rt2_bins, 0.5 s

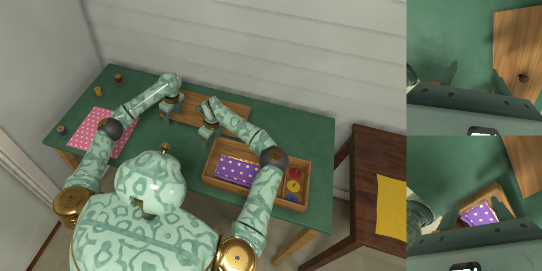R 585 -51 112, 0 0 -100, 92 -38 0, 74. L 659 145 117, 0 0 -100, 93 -37 0, 74. Base. Camera -56 -187 1035, 58 15 -80, 29 -96 3

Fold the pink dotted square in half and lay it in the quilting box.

0 128 128 128 128 128 128 84 129 128 128 128 128 128 84 141 229 182
